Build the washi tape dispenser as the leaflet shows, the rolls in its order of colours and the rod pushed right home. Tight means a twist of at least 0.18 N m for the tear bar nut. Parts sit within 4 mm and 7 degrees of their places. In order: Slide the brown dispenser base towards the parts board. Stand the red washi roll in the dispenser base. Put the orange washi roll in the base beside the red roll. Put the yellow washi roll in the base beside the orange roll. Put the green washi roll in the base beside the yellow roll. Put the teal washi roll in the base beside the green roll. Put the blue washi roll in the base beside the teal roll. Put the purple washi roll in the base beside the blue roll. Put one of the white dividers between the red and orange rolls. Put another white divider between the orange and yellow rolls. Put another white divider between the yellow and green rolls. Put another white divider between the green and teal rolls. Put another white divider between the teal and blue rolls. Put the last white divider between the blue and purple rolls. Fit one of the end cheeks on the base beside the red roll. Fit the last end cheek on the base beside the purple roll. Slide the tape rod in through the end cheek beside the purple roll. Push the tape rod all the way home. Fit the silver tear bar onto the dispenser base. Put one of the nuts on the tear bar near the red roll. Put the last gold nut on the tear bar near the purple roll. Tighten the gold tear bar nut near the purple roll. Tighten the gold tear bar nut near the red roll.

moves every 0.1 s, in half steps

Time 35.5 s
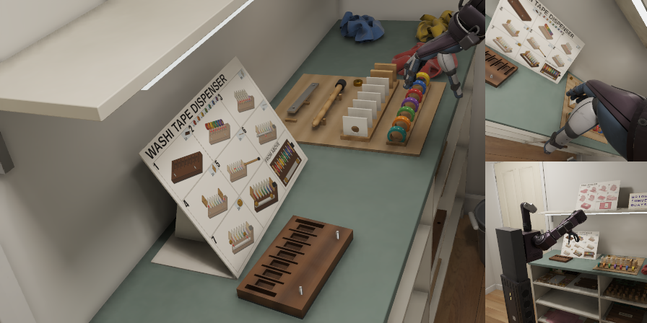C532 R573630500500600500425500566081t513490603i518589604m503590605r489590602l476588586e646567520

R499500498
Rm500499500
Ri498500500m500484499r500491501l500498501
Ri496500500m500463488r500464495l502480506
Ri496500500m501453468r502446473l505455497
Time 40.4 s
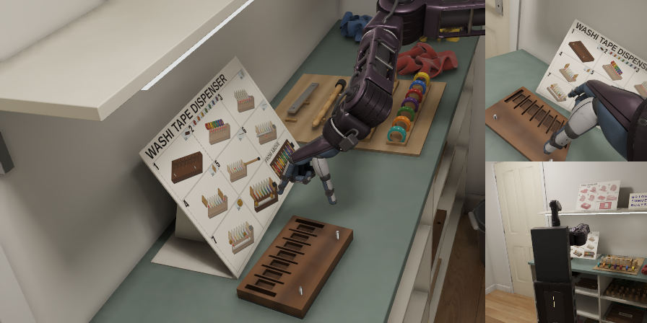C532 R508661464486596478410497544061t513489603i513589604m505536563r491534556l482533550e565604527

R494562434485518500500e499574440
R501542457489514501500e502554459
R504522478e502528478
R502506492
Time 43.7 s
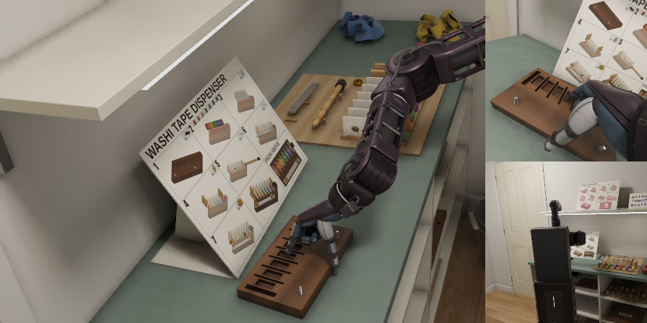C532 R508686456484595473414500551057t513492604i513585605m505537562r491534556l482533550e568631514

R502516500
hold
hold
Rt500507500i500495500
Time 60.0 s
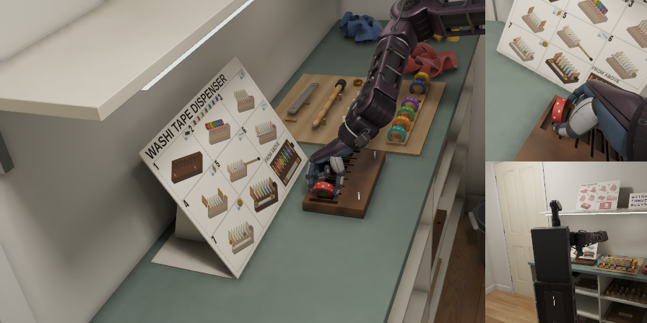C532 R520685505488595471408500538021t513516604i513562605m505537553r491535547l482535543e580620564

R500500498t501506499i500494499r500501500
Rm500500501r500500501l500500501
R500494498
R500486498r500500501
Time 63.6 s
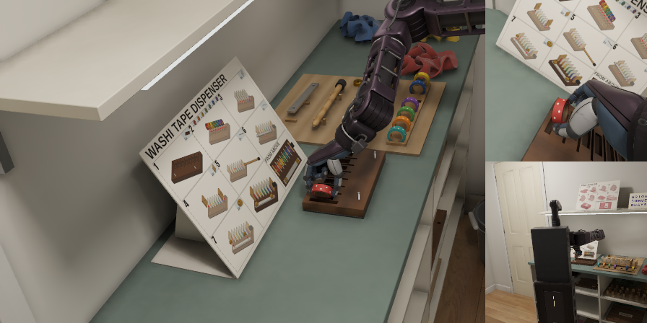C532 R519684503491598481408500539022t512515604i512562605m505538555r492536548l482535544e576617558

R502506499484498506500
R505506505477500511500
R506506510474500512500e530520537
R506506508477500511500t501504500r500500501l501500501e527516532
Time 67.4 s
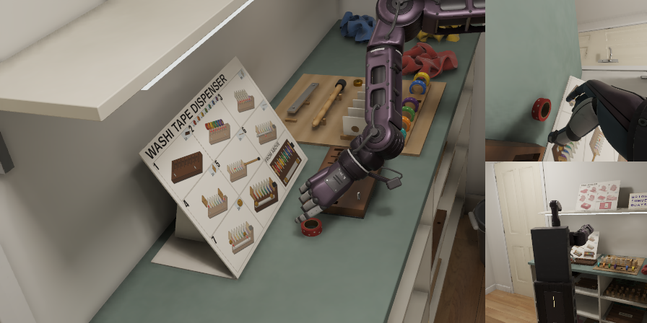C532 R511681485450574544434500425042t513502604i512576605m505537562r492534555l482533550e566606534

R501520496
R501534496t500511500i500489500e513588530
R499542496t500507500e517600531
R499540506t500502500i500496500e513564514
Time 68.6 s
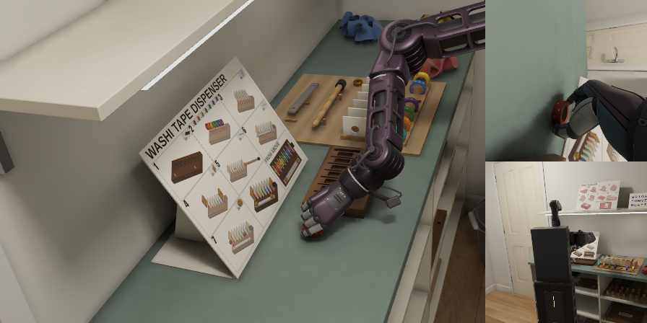C532 R511692485450575544434500425023t512514604i512563606m505537558r492534552l482533547e569624538

R500490498
R500482498m500500498r500501498l500501498
R502474500
R503470503
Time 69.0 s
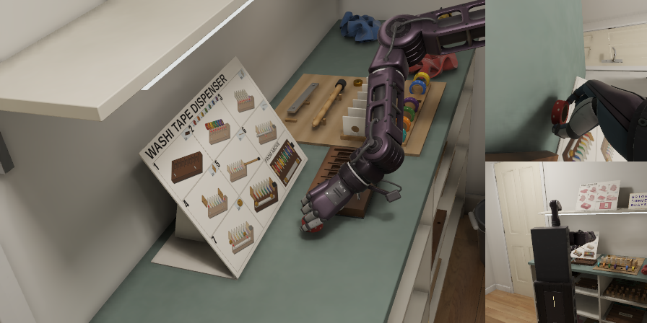C532 R511688485450575544434500425023t512514604i512563606m505537556r492534550l482534545e568622539

R505470505500502498500
R504478507494506499500
R504486507486512497500
R506490510475520494500
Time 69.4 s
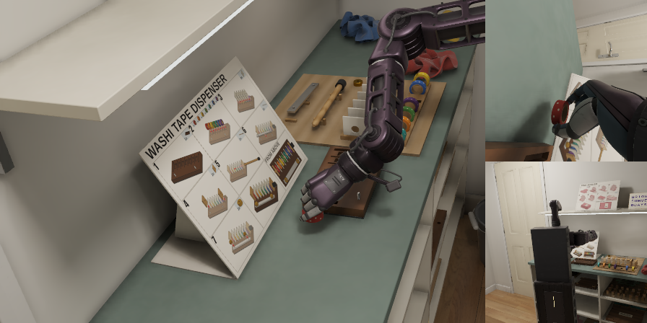C532 R511683487454579541429496429023t512514604i512563606m505537556r492534550l482534545e569619542

R505490512465526493500
R506490516461530492500e516510535
R507490520459532491500e517508537
R509490523457532491500
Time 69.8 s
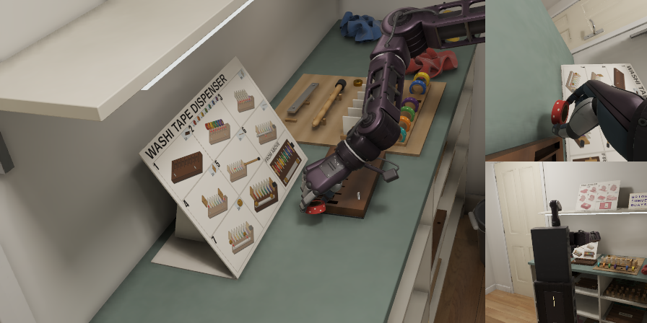C532 R513682490467591524415483450023t512514604i512563606m505537556r492534550l482534545e572622549

R511492523457532489500
R511492523459532490500
R511490523459532491500
R511492523459532491500
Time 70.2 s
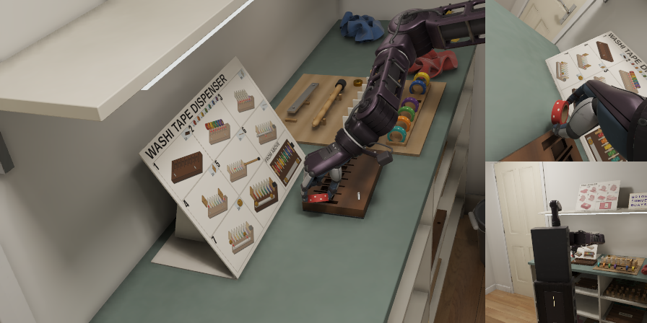C532 R515680495477597500405478479023t512514604i512563606m505537556r492534550l482534545e578626558

R511492523459532491500
R511492523459532491500e529514532
R511492523459532490500t499508499m500501499r500501499
R512494524459532490500
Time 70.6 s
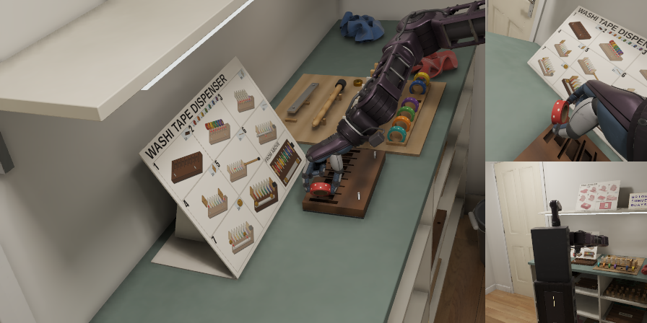C532 R518679500482595475402483509024t511514604i512563606m505537555r492535549l482534545e584630565

R512494524459532491500
R511494521459530491500
R510496517463528492500
R507500512470522494500
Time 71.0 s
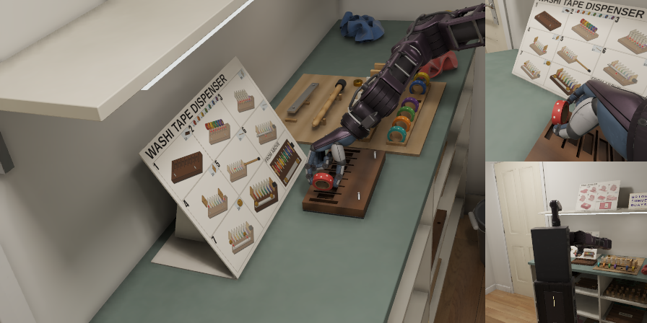C532 R520678504479586453406496534024t510514604i512563606m505538555r492535549l482534544e592634570

R506504508481514495500
R505512505490508498500
R503520503e504504501
R502516500t502507499e500500500
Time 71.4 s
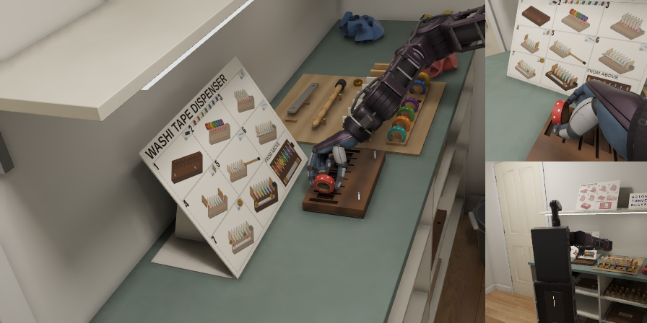C532 R520681505478582448408500539024t510514604i512563606m505538555r492535549l482534544e594636571

hold
hold
hold
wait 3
R502506499
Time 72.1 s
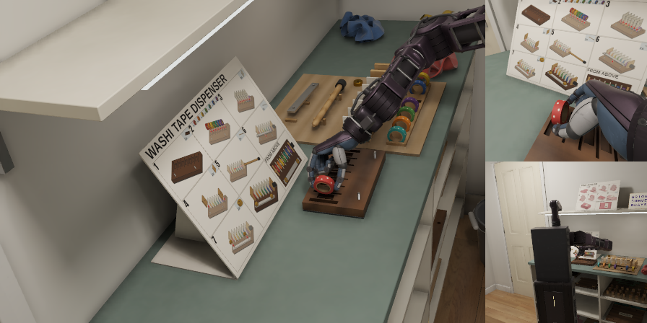C532 R520681505478583448408500539024t512514604i512563606m505538555r492535549l482534544e594636571

R504510501
R502510499
R499508496
R500508492498500501500
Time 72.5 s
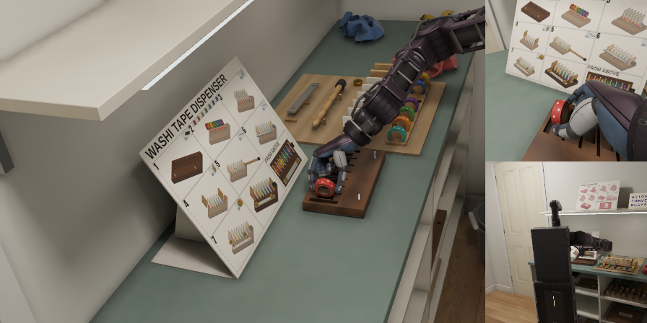C532 R520683505478583448408500539024t512514604i512563606m505538555r492535549l482534544e594637571

R500508494493500502500
R502508500484500506500
R505508505477500511500
R506510508474500512500
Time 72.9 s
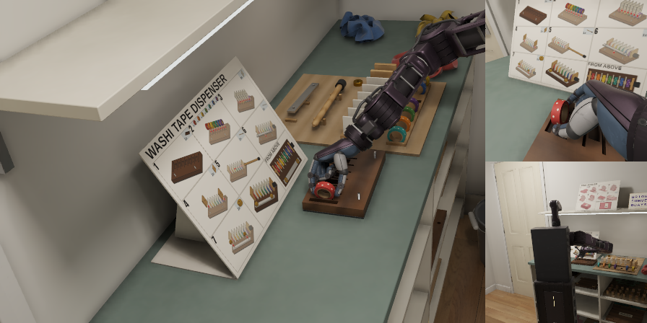C532 R520685505474575439408500539024t512514604i512563606m505538555r492535549l482534544e598641572

R505510505477500511500
R501506502486500507500
Rt499508499i501491498
R500500498i501492499
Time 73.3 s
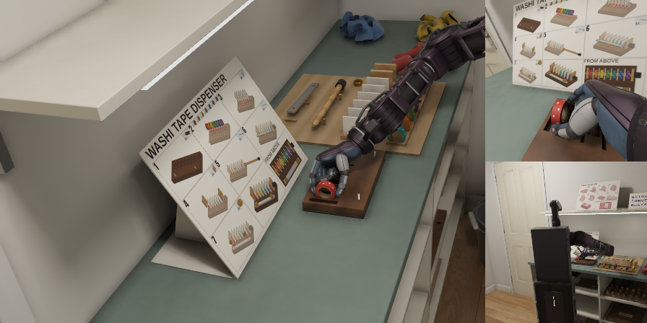C532 R521686506471567431408499539024t513514604i512562605m505538555r492535549l482534544e602645573

R500500498500500500500t498509499i502491499l500501499
Rt498508499i501493499m500500499r500500499
Rt499506499i501494499
R500500498t500502500i500498500m500499500r499500500l500499500
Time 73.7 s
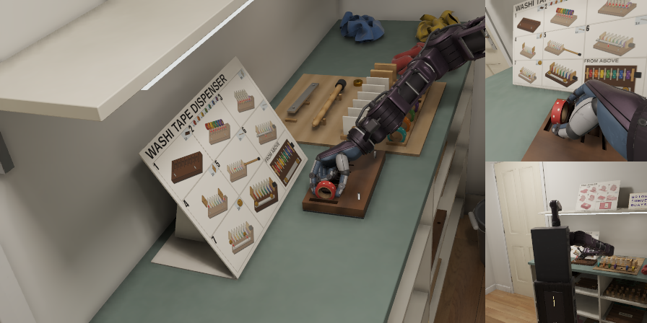C532 R521686506471567431408500539024t512514604i513562606m505538554r492535548l482535544e603644573

R500498498t500499500i500501500m500500501r500500501l500499501
Rt500497500i500503500
R500496498t500495500i500505500
R500484498t500486500i500514500m500500503r500500502l501499502
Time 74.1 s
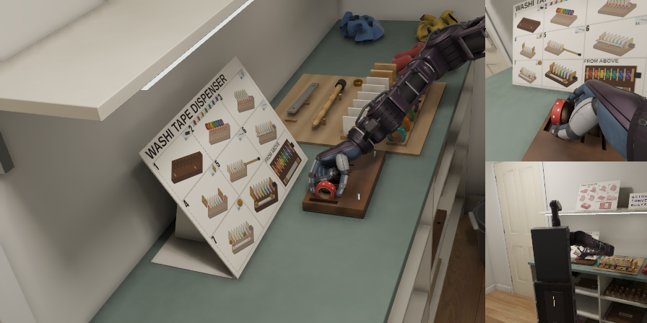C532 R521686506471567431408500539028t513511604i513566606m505537555r492535549l481534544e603644573

R502470499t500490500i500512500m500500505l501498503
R511464507502500500500t500494500m500499506
R520466520504500499500r500500502l500499502
R534476538509500496500
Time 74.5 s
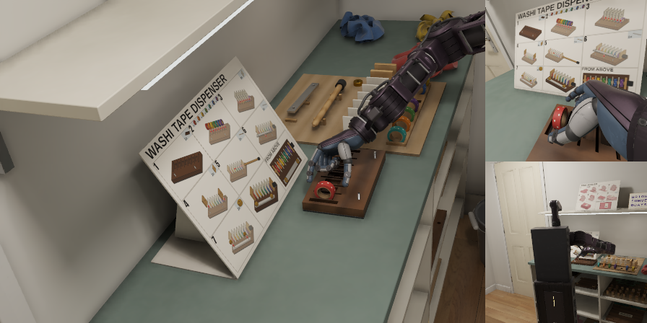C532 R523679508471568432408499539043t512501605i513577606m505537561r492535551l482532547e604640577

R549488552512500493500m500500501l500500501e537456542
R558494562515502491500r500500502l500500501
R565494570517502492500
R566496573518500492500
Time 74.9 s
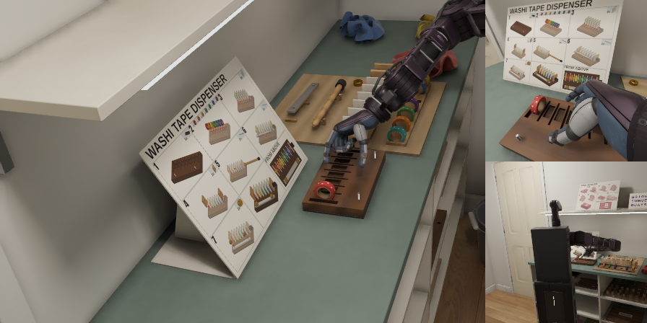C532 R535677522474576440408500540043t513501605i513578606m505537562r492535554l482532549e614631586

R566496573518500492500r500499501l501501501
R564494572517500492500
R566496573517502492500
R566496573518502492500r500499501l500500501
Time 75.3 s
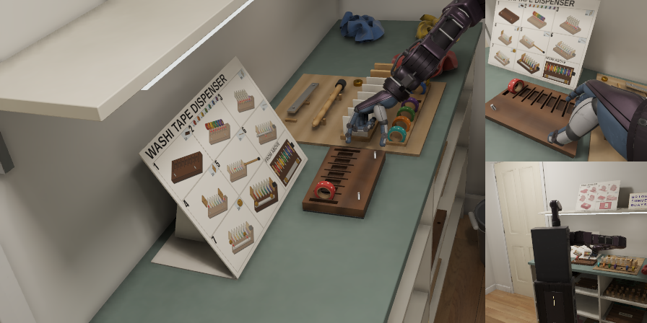C532 R549677539478584451409500541043t513501605i513578606m505537562r492534555l483533550e630621593

R566496573518500492500
R565494570517500492500
R564494572517502492500
R563496570517502492500
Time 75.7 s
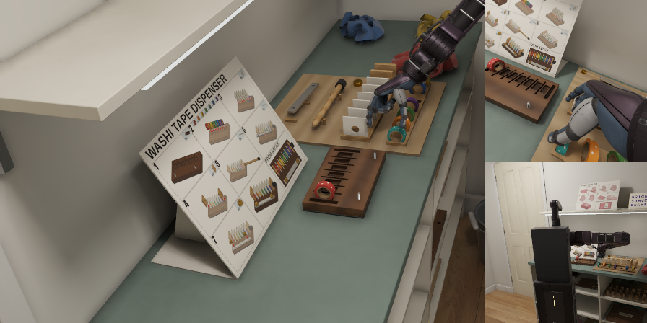C532 R564676556483591463409500542043t513501605i513578606m505537562r492533555l482533550e646610595

R556498564517500492500
R543498548512500493500
R526498529507500496500
R511498513
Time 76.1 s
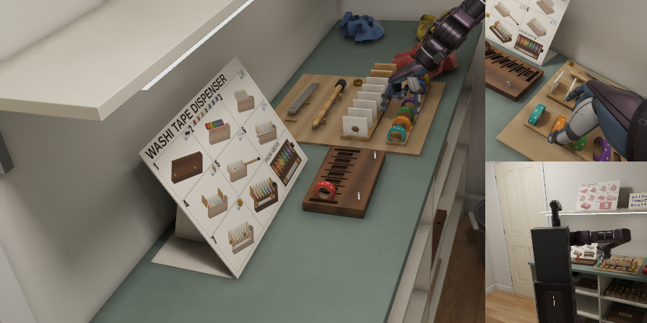C532 R574675567487595471409500542043t513501605i513578606m505537562r492533555l482533550e656603594

R503500503
hold
hold
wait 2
R497500497
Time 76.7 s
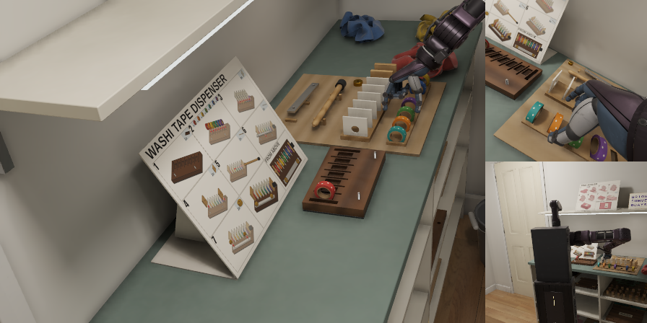C532 R574676568487595472409500542043t513501605i513578606m505537562r492533555l482533550e656602593

hold
hold
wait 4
R499510498t500511500i500490500
R500522498
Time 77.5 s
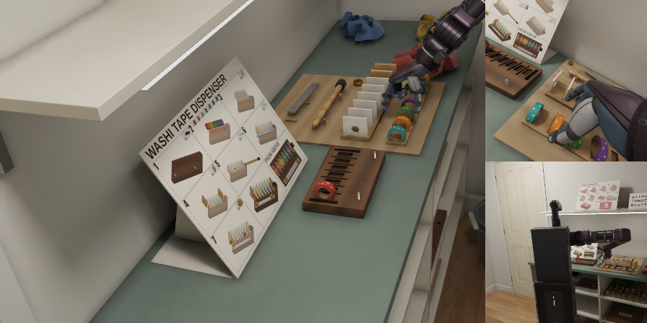C532 R574676567487595472409500542040t512503605i513575606m505537562r492533555l482533550e655603594

R500536498500502500500t500510500i500491500
R500542500t500508500i500491500
R500536498t500507500i500495500
R500526498t500501500i500495500
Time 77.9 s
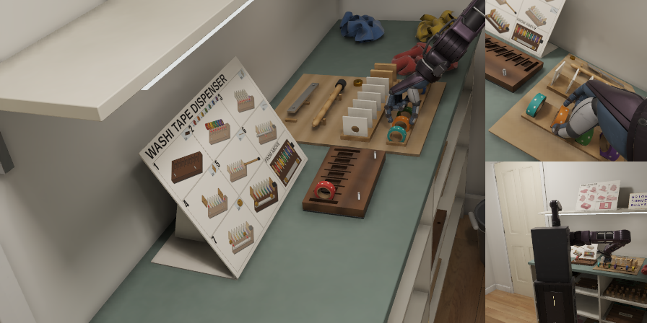C532 R574684567487595471409500542024t513514605i513563606m505537562r492533555l482533550e652606594

R500514498i500496499
Rt500506499i501490498m500500499r500501499l500500499
Rt500510498i501488497m500500497r500500497l500500498
Rt501513498i501488498
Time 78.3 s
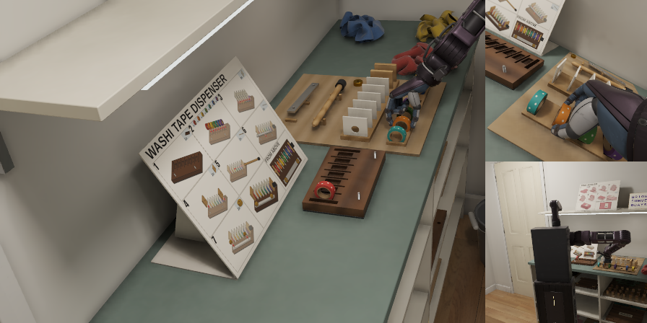C532 R574686567486595471409500543025t513512605i513562605m505537561r492534554l482533549e652607594

Rt501515498i501487498m500500497l501500498
Rt501515497i502486497m500500497r500500498l501500498
Rt501516497i502484496r500500498
hold
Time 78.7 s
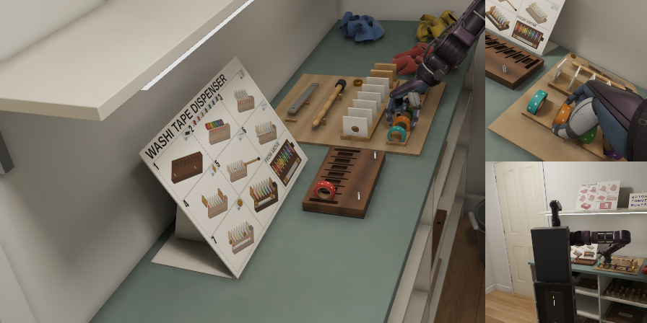C532 R574686567486595472409500543024t513513604i513562605m505537557r492533552l483533547e652607594

R498498500m500500497r500500498l500500498
R498492500
R500482498
R501474496m500501498r500501498l500501498
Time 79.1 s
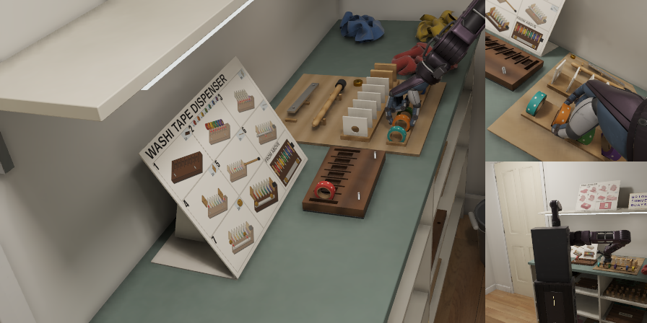C532 R574684568487595472410500543024t513513604i513562605m505537554r492533550l483533545e653606594

R499468496
R494462492
R475454475502500499500
R456452454505500497500r499501499l500501499
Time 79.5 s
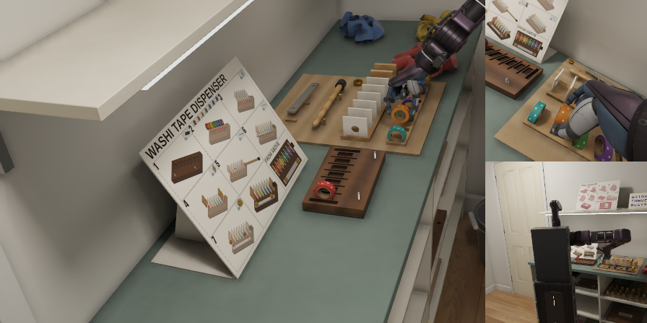C532 R572676565487595472410500543024t513513604i513562605m505538553r492534548l482534544e653604594

R441472433507498496500
R431494422509498496500
R426506417509498496500e383564490
R426510417509498496500
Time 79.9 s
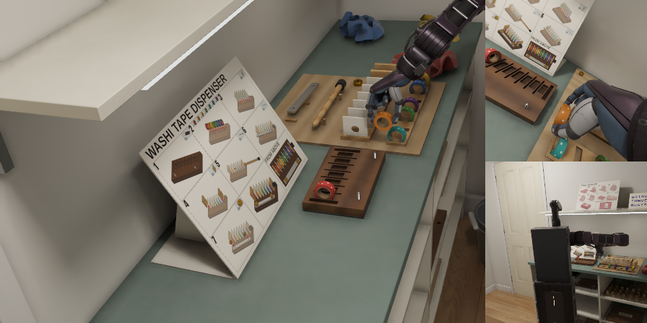C532 R558673550490597478409500541024t513513604i513562605m505538553r491535547l482535543e634616594

R428510419509498498500
R428510418509498498500
R428508419509500496500e386536446
R428510418509500496500e385510440
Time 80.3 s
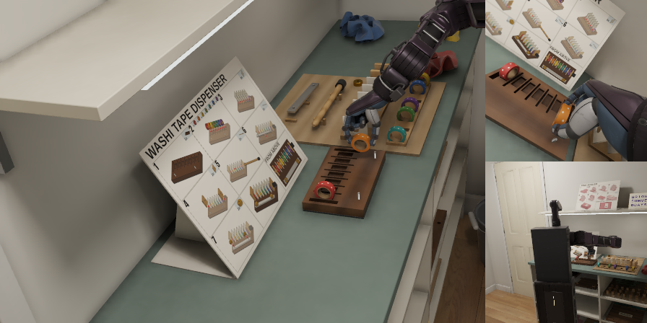C532 R542676533493598484409500541024t513513604i513562605m505538553r491535547l482535543e608627585

R430508418509498496500e389488432
R430508418509498498500e395474426
R436508426509498498500e411466428
R446508437507498498500e429466432
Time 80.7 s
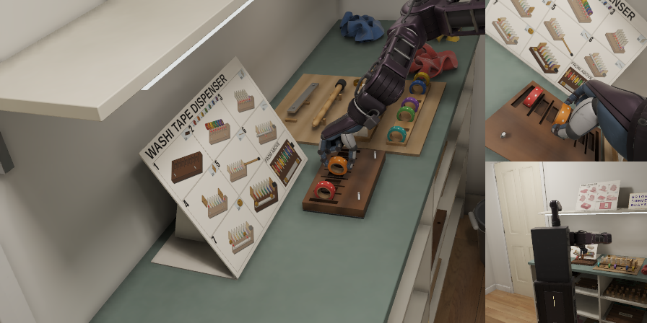C532 R529678518496599490408500540024t513513604i513562605m505538553r491535547l482535543e586622569

R467512459e457482452
R486516482502500500500e481496477
R497510495e494500492
hold
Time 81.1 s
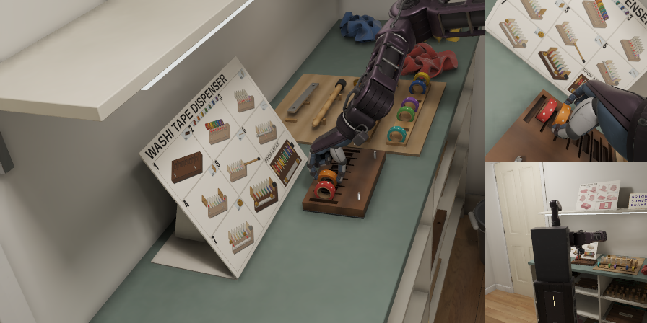C532 R522681511497600493408500539024t513513604i513562605m505538553r491535547l482535543e579620562

hold
hold
R502500499
R504500499
hold
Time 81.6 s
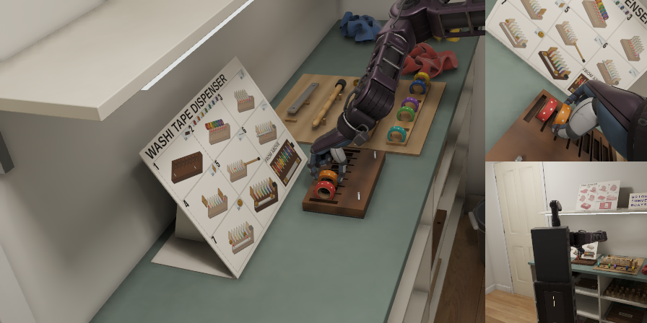C532 R523681511497600493408500539024t513513604i513562605m505538553r491535547l482535543e579620562

hold
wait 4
R501502496
R500506494e494494492
R498508491500500502500
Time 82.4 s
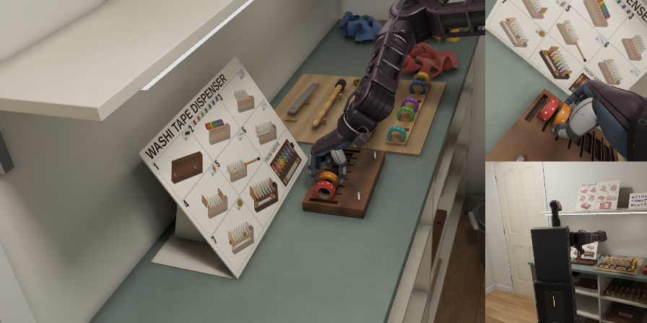C532 R522682511496600493408500539024t513513604i513562605m505538553r491535547l482535543e579619562

R498506493495500503500
R502506500486500507500
R506506508477500511500
R508508510472500511500
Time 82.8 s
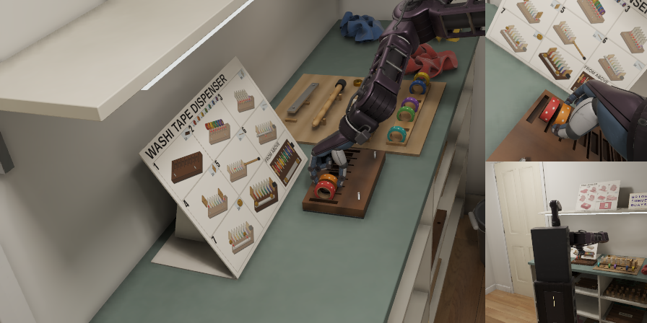C532 R522683511491598480408500539024t513513604i513562605m505538553r491535547l482535543e582622565

R506508508475500510500
R503504503486500507500
hold
hold
